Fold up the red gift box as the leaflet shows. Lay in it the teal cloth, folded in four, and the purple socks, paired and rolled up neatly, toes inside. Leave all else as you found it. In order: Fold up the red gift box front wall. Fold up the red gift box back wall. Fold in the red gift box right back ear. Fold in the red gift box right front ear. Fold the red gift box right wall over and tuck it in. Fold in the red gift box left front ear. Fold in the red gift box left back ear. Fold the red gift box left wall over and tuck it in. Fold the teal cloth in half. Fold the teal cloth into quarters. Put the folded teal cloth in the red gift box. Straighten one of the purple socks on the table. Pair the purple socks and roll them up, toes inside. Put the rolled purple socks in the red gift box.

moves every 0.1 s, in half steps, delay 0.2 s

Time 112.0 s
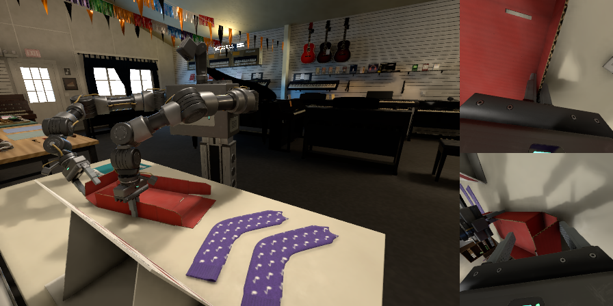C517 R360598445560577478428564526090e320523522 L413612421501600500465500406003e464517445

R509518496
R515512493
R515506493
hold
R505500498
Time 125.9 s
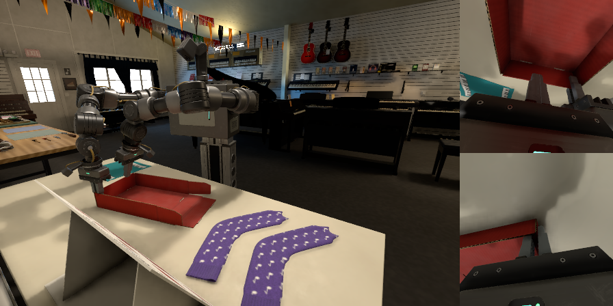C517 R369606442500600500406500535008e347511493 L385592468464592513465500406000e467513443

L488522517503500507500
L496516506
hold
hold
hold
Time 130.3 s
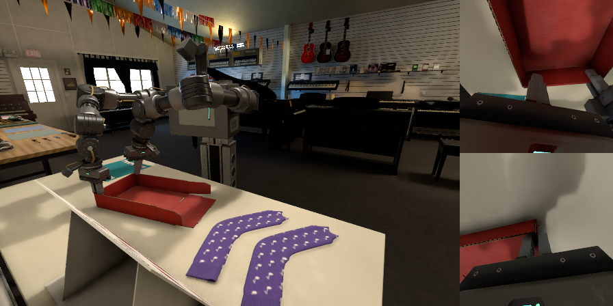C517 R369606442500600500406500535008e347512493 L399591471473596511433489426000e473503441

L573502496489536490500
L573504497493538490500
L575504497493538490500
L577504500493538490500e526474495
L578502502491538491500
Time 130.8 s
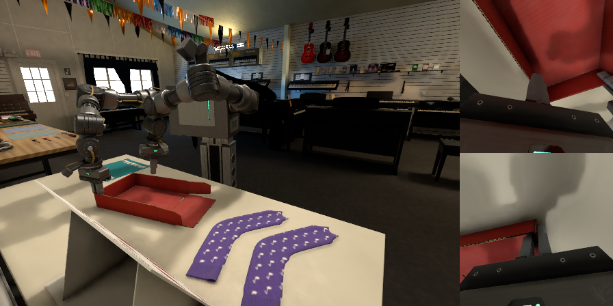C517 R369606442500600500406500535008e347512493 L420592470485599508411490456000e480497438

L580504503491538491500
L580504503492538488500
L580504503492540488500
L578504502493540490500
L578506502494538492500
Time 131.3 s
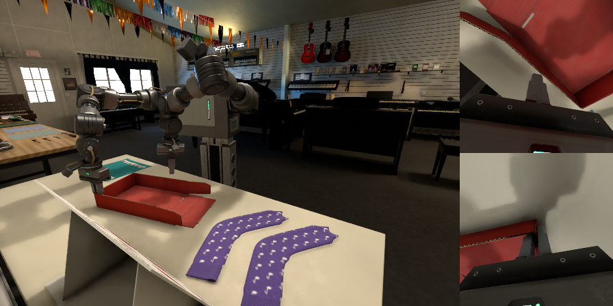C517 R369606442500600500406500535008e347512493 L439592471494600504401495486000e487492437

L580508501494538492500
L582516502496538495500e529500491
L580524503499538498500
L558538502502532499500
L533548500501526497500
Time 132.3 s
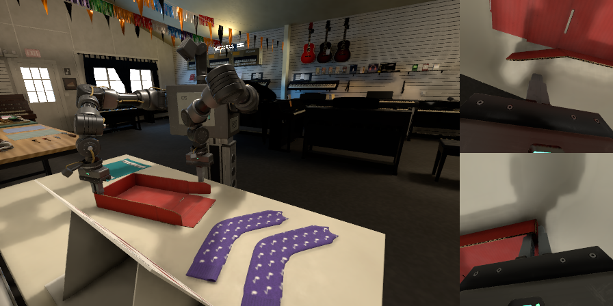C517 R369606442500600500406500535008e347512493 L466605472501600500406501535000e496502431

L499500498
hold
hold
L504502485
L510504469501500502500
L513504461
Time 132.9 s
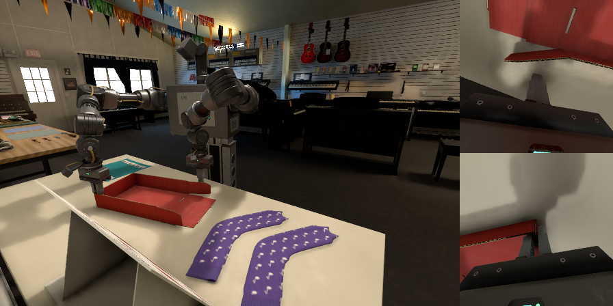C517 R369606442500600500406500535008e347512493 L466606471500600500406501535000e497503431

L513502457
L506500451
L499500444
L493500446e528492498
L487502451
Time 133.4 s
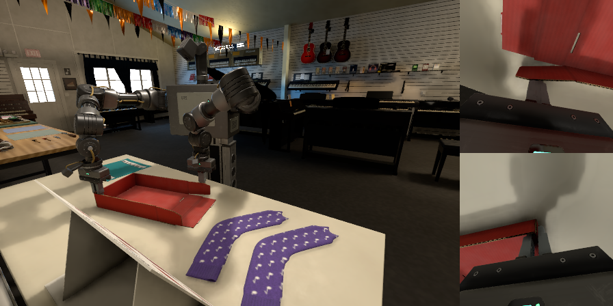C517 R369606442500600500406500535008e347512493 L469606460500600500406500535000e509503428

L479502454
L474502457
L467502460
L458502464
L448502473
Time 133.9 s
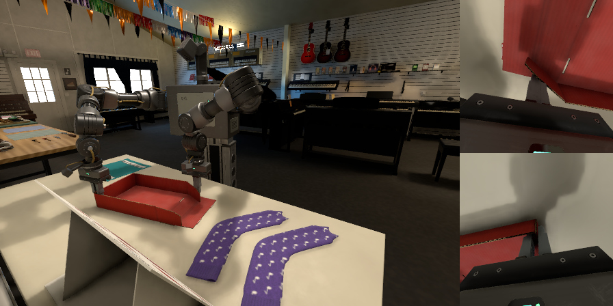C517 R369606442500600500406500535008e347512493 L464606449500600500406500535000e510502428

L443500482
L441500491
L444502501
L450502510e450500512
L454502514e455500512
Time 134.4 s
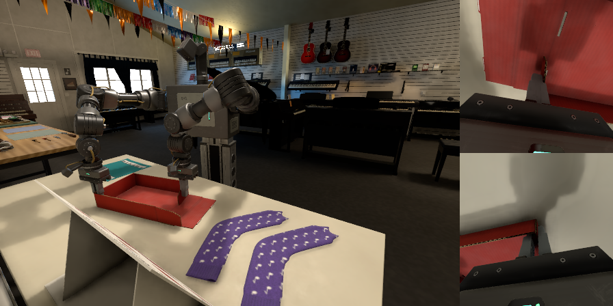C517 R369606442500600500406500535008e347512493 L450606446500600500406500535000e499503430

L458502519e459502512
L463502525e462502513
L470500527
L476500529
L482500528
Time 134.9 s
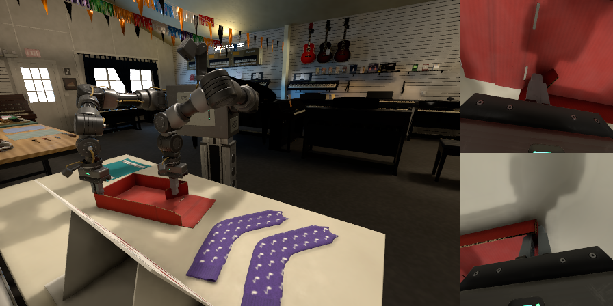C517 R369606442500600500406500535008e347511493 L441606451500600500406500535000e489503433

L486500526
L492502521
L494502516
hold
L499500498
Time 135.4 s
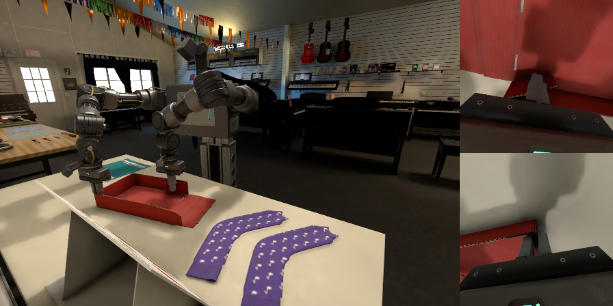C517 R369606442500600500406500535008e347511493 L438606458500600500406500535000e484504435

L503500483
L510500469
L525496454
L540490449
L554482454
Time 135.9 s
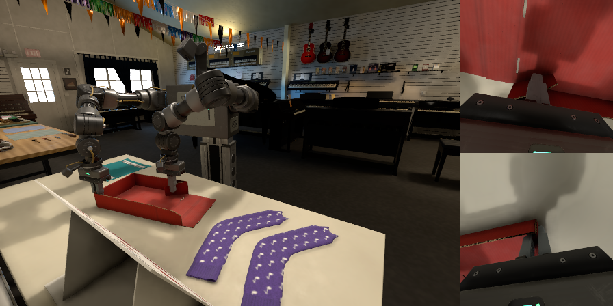C517 R369606442500600500406500535008e347511493 L440606453500600500406500535000e488503433

L561478459
L557474457
L549472449e559470495
L536476440
L523484430
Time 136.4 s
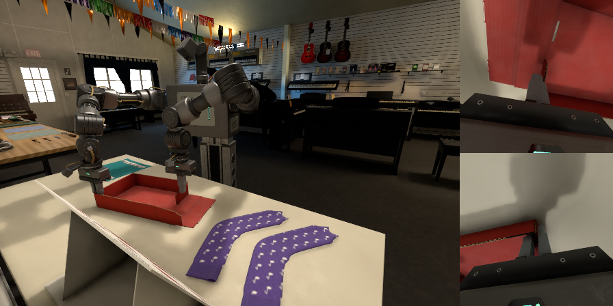C517 R369606442500600500406500535008e347512493 L454600441499600500406499535000e505498430

L510490425
L498494422
L485496423
L479498424
L472498425
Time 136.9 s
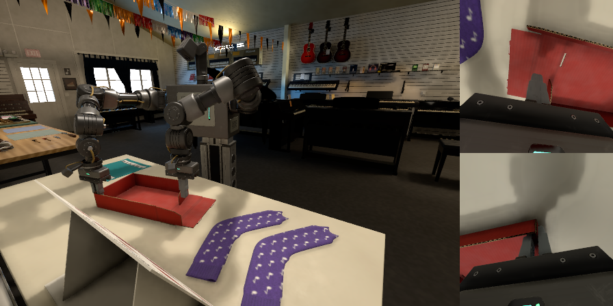C517 R369606442500600500406500535008e347512493 L456597423499600500406499535000e510497430

L470502428
L464508431
L464516435
L471530451
L482544471
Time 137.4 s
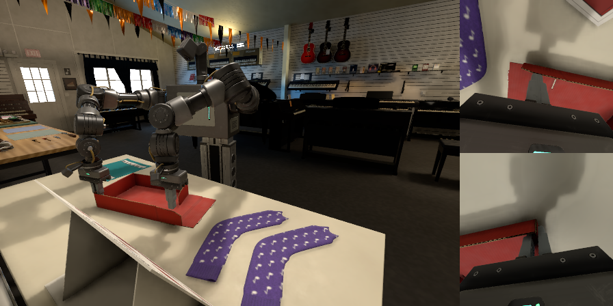C517 R369606442500600500406500535008e347512493 L449597405500600501406499535000e499501431

L492544488
L497536497
L497520499
hold
L499502498
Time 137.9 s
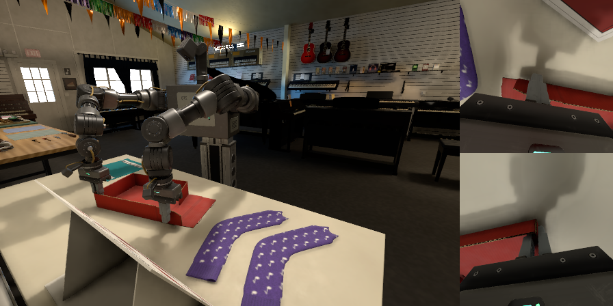C517 R369606442500600500406500535008e347512493 L446606402500600500406499535000e494508431

hold
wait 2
L507500510
L517498523501500497500e525498493
L521498532e533496491
L518500536
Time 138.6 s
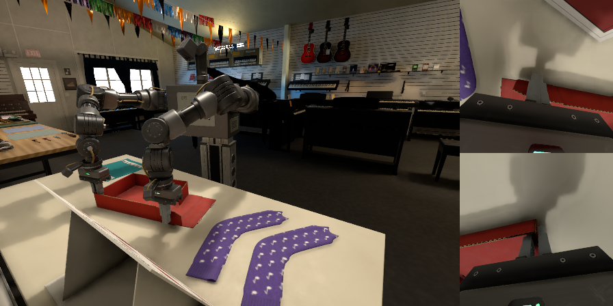C517 R369606442500600500406500535008e347512493 L447606403500600500406500535000e496508430

L511502539
L507502545
L500502548
L492500550
L479502551
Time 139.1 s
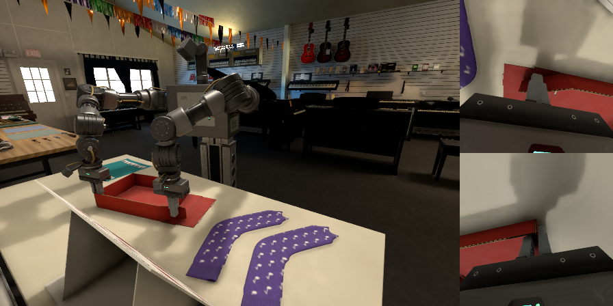C517 R369606442500600500406500534008e347512493 L451606413500600500406500535000e503507429

L469502549
L463502543
L457502535
L452502526
L455502516
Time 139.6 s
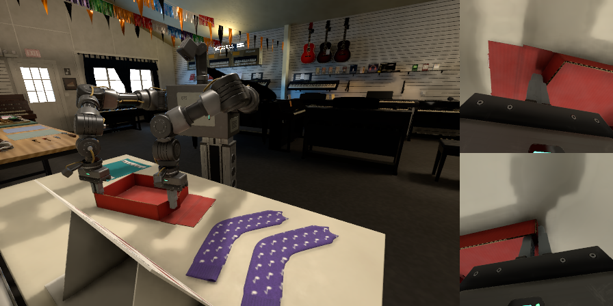C517 R369606442500600500406500534008e347512493 L445606425501600500406500535000e497507430

L454502510
L453500504
L454500496
L458502490
L465502485
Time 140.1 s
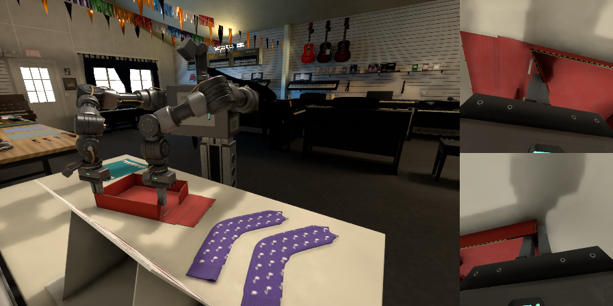C517 R369606442500600500406500534008e347512493 L434606429501600500406501535000e486509434

L469502485
L478500486
L484502490
hold
L499502498
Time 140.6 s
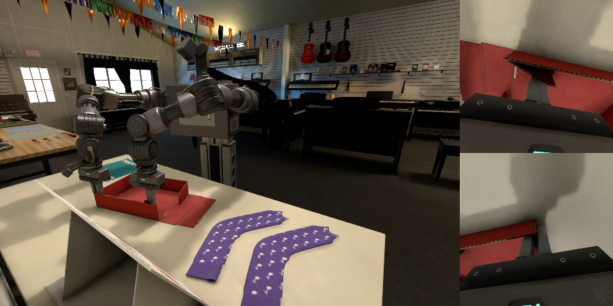C517 R369606442500600500406500535008e347512493 L426606426501600501406500535000e480510436

L511500506e513490494
L525498511e526484490
L543496513
L559496513
L564492500
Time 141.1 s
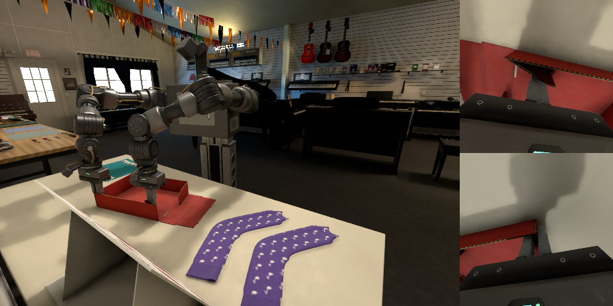C517 R369606442500600500406500535008e347512493 L429606427501600500406500535000e484508435

L564492486500500500510
L561496470500500500509
L556500459502500499519
L550502451
L548502450500500500531
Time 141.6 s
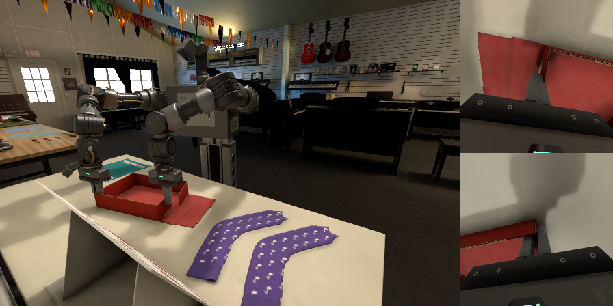C517 R369606442500600500406500535008e347512493 L445604425500600500406500535008e500505430

L548506450501500502500
L546514451502500504527
L541520455502500504500
L534524463502500504514
L524522471
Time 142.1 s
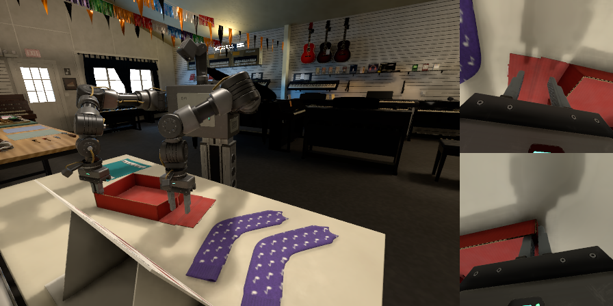C517 R369606442500600500406500535008e347512493 L457605413498600501406498535060e511507428

L518518481
L508510490
hold
L497502499
hold
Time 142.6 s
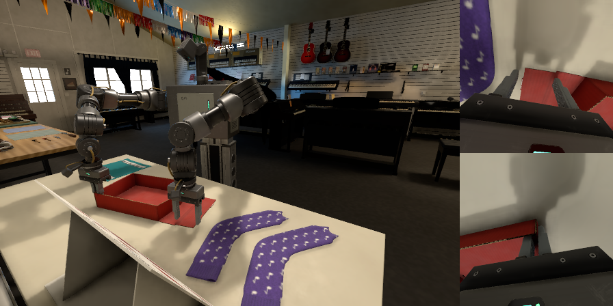C517 R369606442500600500406500535008e347512493 L463609408497600502406497535070e514510427

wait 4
L498500501
hold
hold
hold
L496510500501500502500e496500500
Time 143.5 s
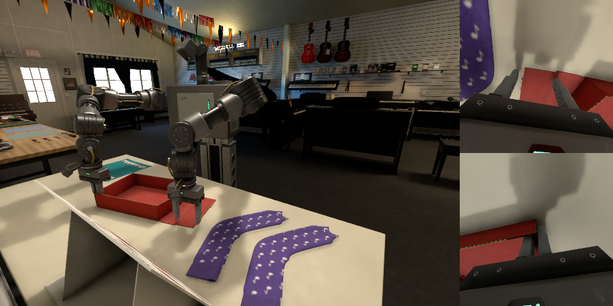C517 R369606442500600500406500535008e347512493 L462609408497600502406497535070e514510427

L492516501499500503500
L492518501
L492516501
L494512501
L492510501
L492506501
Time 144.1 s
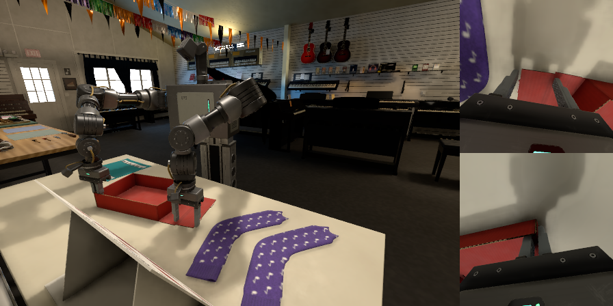C517 R369606442500600500406500535008e347512493 L461613409496600501406496535070e513511427

L489504500501500502500
L486506502
L484506503502500504500
L480506505
L476506506
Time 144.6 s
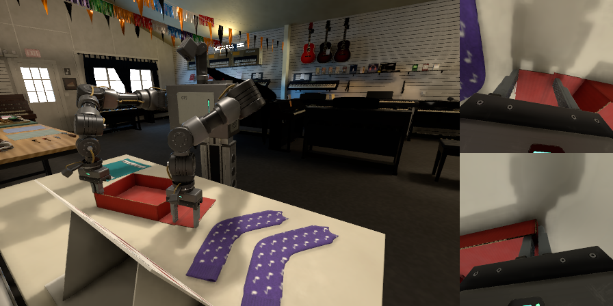C517 R369606442499600500406499535008e348512493 L460613409496600501406496534071e511512427

hold
L478506505
L483506506502500505500
L485506505
hold
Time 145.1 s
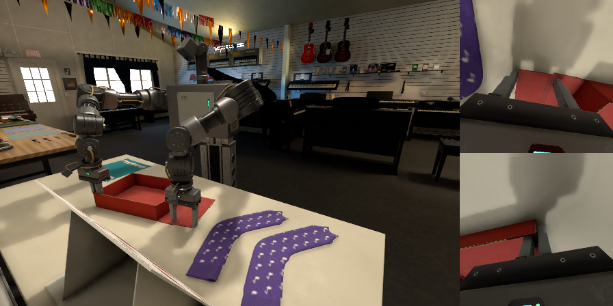C517 R368606442499600500406499535008e347512493 L459613409497600501406497534071e511512427

R506514499 L485504505
L485500505
L485496505502502504500
L483492506
L483486506502500504500
L483484506502500504500
R506514499501500497500 L480482505
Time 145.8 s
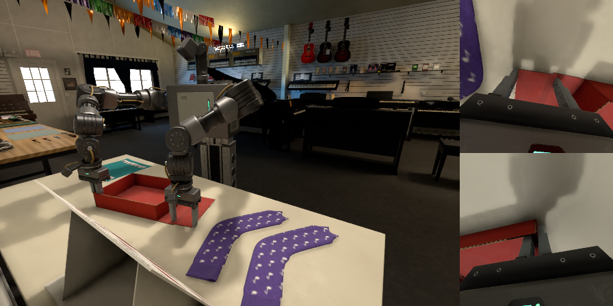C517 R368606442499600500406499535008e347511493 L459612409497600501406497535072e510511427

L480482505
L478480505
L477482508
L477482508
L476484506
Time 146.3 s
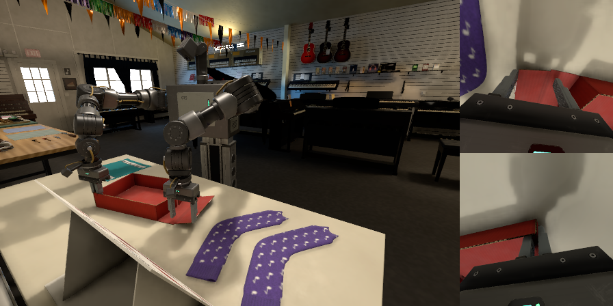C517 R368606442499600500406499535008e347511493 L458608410498600500406498534072e510508427

L475484507503500507500
L475486507504500509500
L475486507505502511500
L475486507506502513500
L475486507505500515500
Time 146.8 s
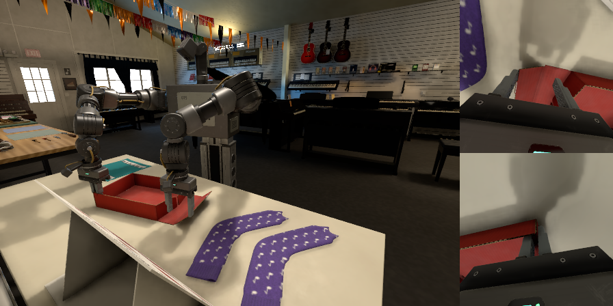C517 R368606442499600500406499535008e347511493 L456603411496600501406496534071e510505428

L475488507506500517500
L476490506506500519500
L478492505508502518500
L482496504507500516500
hold
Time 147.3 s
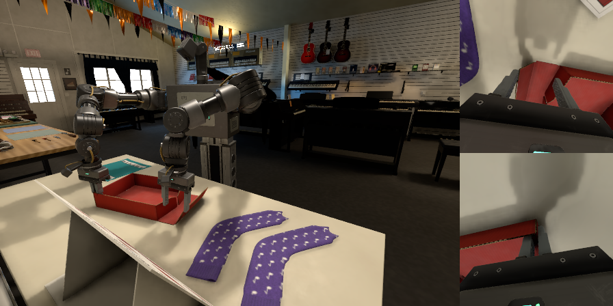C517 R368606442499600500406499535008e347511493 L452598412486599504407485534070e515504427

hold
L494506501
hold
hold
L488502503502502505500
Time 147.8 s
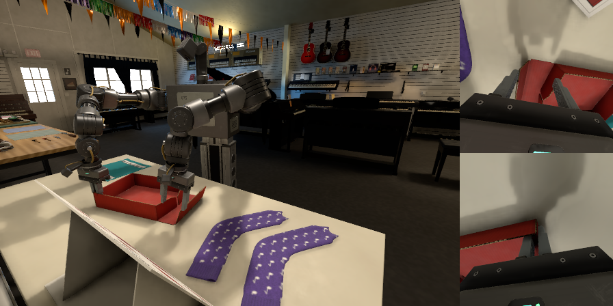C517 R368606442499600500406499535008e347511493 L450597412481598506408480533070e517505427

L481498506
L475496507502500505500
L473498508
L473500508502500504500
L473500508502500505500
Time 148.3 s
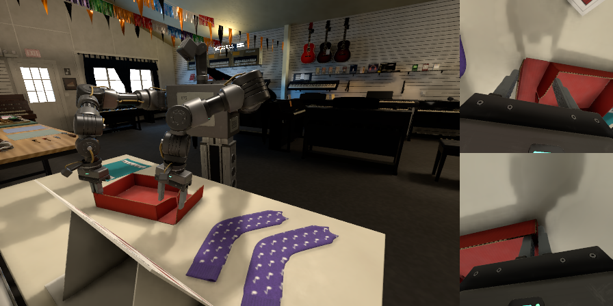C517 R368606442499600500406499535008e347511493 L447596414479598507408478534070e516505427

L475502507504500509500
L475502507505500511500
L476506506505500511500
L476508506505500511500
L480512505504500509500
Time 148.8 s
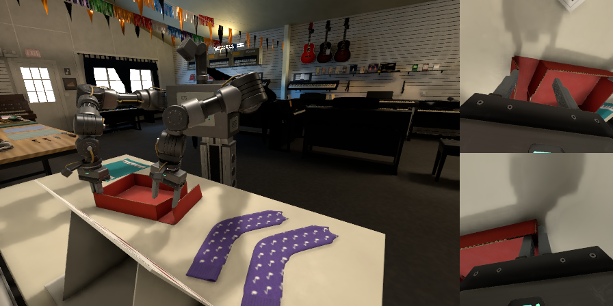C517 R368606442499600500406499535008e347511493 L441595416473596510410472533070e515507427

L482514504502500510500
L485516505502500510500
L488518503503500507500
L488520503502500505500e496510500
L489520500502500504500e497508499
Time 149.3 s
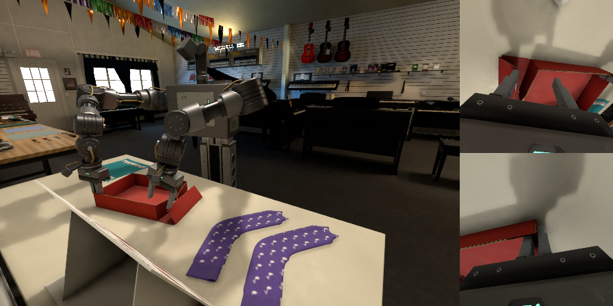C517 R368606442499600500406499535008e347511493 L436597418466593512412464533069e515511427

L491518500
L491518500
L494516501
L496512500
L499508498
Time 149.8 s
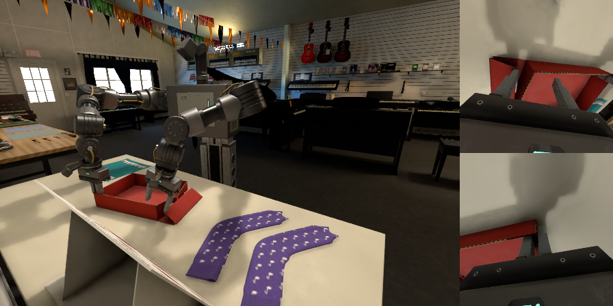C517 R368606442499600500406499535008e347512493 L433601419465593513413463532069e513512427

hold
hold
L510496493
L522488490
L531482486
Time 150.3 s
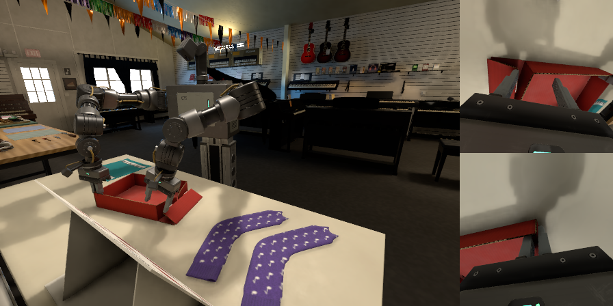C517 R368606442499600500406499535008e347512493 L434601419465593513413463532069e514512427

L536484484501500497500
L540488482500500496500
L543492483498500495500
L543500483497500493500
L540508482498500490500
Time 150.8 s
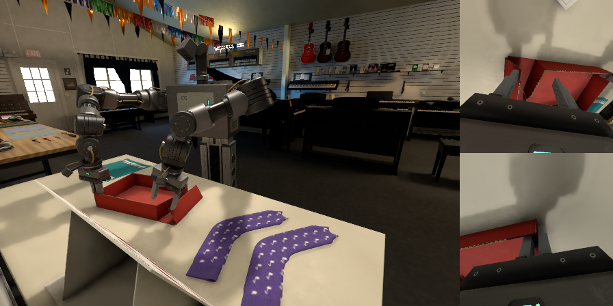C517 R368606442499600500406499535008e347512493 L443596415467594512412465533070e521509427

L535514484498500490500
L527518488496500491492
L516532493495500489500
L505546496496500486485
L495550498496500486500
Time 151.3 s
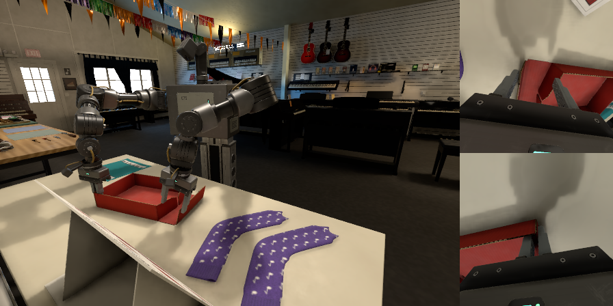C517 R368606442499600500406499535008e347512493 L451600412475596509410473534066e522508427

L492546501497500488494
L494536501495500489500
L496530500495500489496
L496524500494500487500
L492520501497500488500
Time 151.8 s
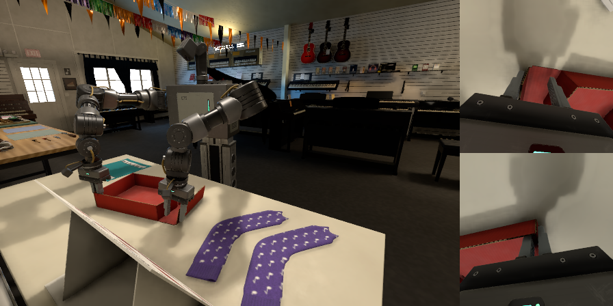C517 R368606442499600500406499535008e347512493 L450610413485599505407484534045e512513427

L487514501497500493500
L487508501
L486504504500500500500
L483504506
L481504506502500504500
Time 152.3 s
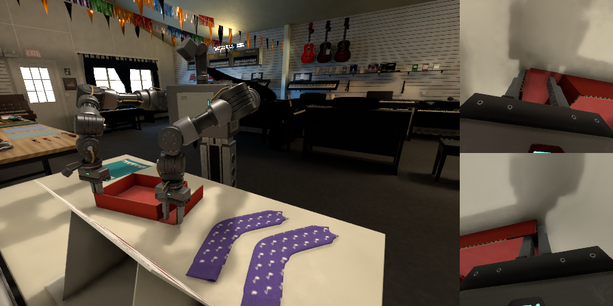C517 R368606442499600500406499535008e347512493 L449613413491600503406491534046e506514427

L481504506
L481504506
L480504505
hold
hold
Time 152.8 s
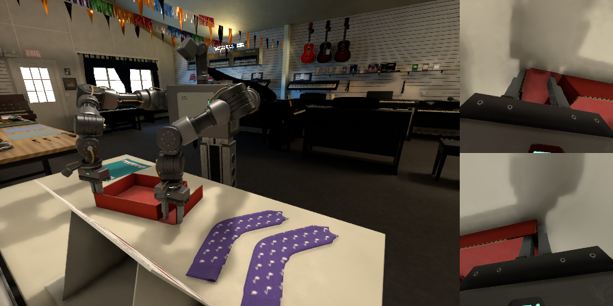C517 R368606442499600500406499535008e347512493 L448613413492600502406492534047e505514428

L483504506
L483502506503502507500
L483496506505502511500
L483488506508502518500e535494495
L483480506510500526500
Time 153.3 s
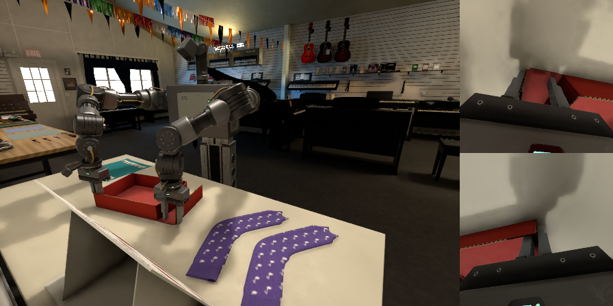C517 R368606442499600500406499535008e347512493 L448612413490599503407490534047e506514428

L483474506512500532500
L483474506513502534500
L481476506513502534500
L478476505512502532500
L475476507511502528505
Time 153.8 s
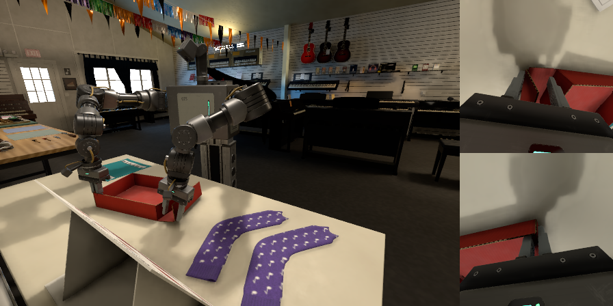C517 R368606442499600500406499535008e347512494 L447607414470595511411468533047e521514426

L473476508508502523500
L474478510506500519508
L472478511507500521500
L473480508507500521510
L471482509509502520500
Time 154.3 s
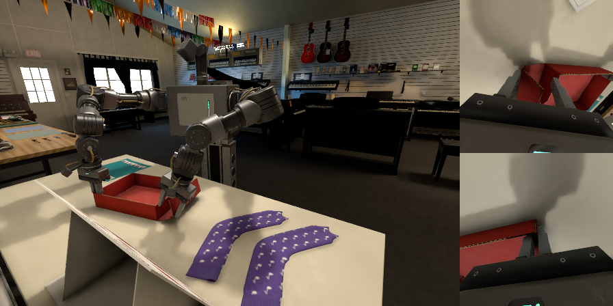C517 R368606442499600500406499535008e347512494 L445602414456588515417453530062e529516426

L471480509509502520510
L467478510508502523500
L469478510508500523506
L467482510507500521500
L472488511505502515500
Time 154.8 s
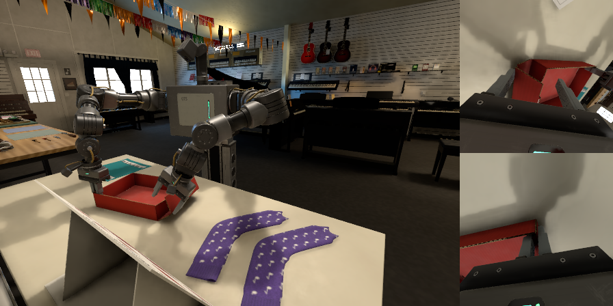C517 R368606442499600500406499535008e347512493 L441596416445581520424441528091e533518427

L472494511
L479502507
L494516501
L509526496
L516528493503500507500
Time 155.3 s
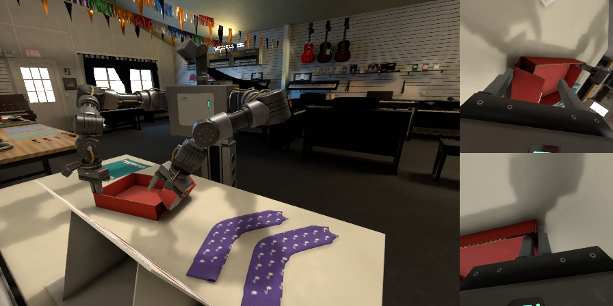C517 R368606442499600500406499535008e347512493 L439593417442579521426438527090e534518427

L516524493
L520518491
L520516491
L516518493
L505520496e500506500
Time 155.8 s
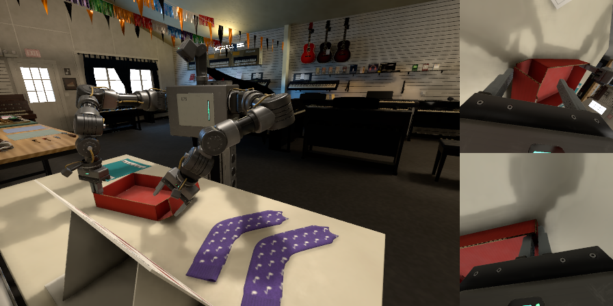C517 R368606442499600500406499535008e347512493 L444598415440577522428436527090e539522427

L494522501
L486518502
L485512505
L486502502
hold
